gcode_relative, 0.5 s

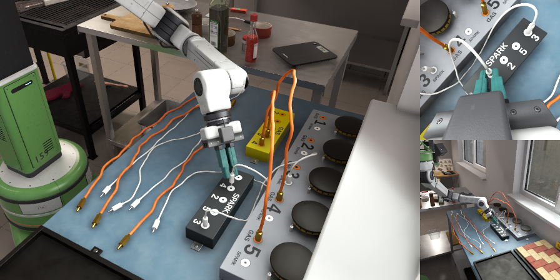R 869 -89 82, 47 -40 -79, -64 -77 0, 11. Base. Camera 1153 -726 721, -37 70 -61, 88 48 1

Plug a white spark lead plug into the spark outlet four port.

G91 G1 X0.0 Y0.0 Z0.0 A0.0 B0.0 C0.0 S0.0
